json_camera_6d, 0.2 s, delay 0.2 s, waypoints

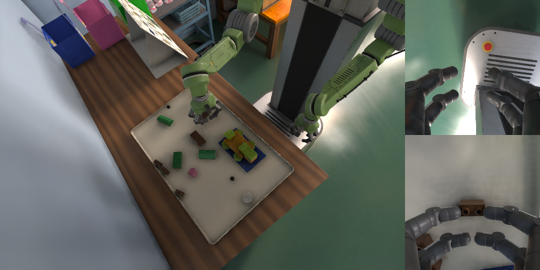R 19 -74 862, 17 43 89, 86 -50 7, 25, tips 19 -21 130, 18 21 130, -18 10 129, -18 -10 129. L 468 -5 991, 17 42 89, -70 -58 41, 40, tips 18 28 146, 18 -28 146, -18 -28 146, -18 28 146. Base. Camera 1516, -17 -43 -89
{"right": {"position": [0.019, -0.074, 0.862], "rotation": [-0.473, -0.757, 0.451, 0.865, -0.497, 0.074], "gripper": 0.025, "thumb": [0.019, -0.021, 0.130], "index": [0.018, 0.021, 0.130], "middle": [-0.018, 0.010, 0.129], "ring": [-0.018, -0.010, 0.129]}, "left": {"position": [0.468, -0.005, 0.991], "rotation": [-0.693, 0.692, -0.201, -0.701, -0.583, 0.410], "gripper": 0.040, "thumb": [0.018, 0.028, 0.146], "index": [0.018, -0.028, 0.146], "middle": [-0.018, -0.028, 0.146], "ring": [-0.018, 0.028, 0.146]}, "base": [0.000, 0.000, 0.000]}

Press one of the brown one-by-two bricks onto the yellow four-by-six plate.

{"right": {"position": [0.019, -0.077, 0.858], "rotation": [-0.481, -0.751, 0.452, 0.860, -0.504, 0.078], "gripper": 0.011, "thumb": [0.019, -0.016, 0.129], "index": [0.018, 0.014, 0.129], "middle": [-0.018, 0.008, 0.128], "ring": [-0.018, -0.009, 0.128]}, "left": {"position": [0.468, -0.005, 0.991], "rotation": [-0.694, 0.693, -0.196, -0.700, -0.585, 0.410], "gripper": 0.040, "thumb": [0.018, 0.028, 0.146], "index": [0.018, -0.028, 0.146], "middle": [-0.018, -0.028, 0.146], "ring": [-0.018, 0.028, 0.146]}, "base": [0.000, 0.000, 0.000]}
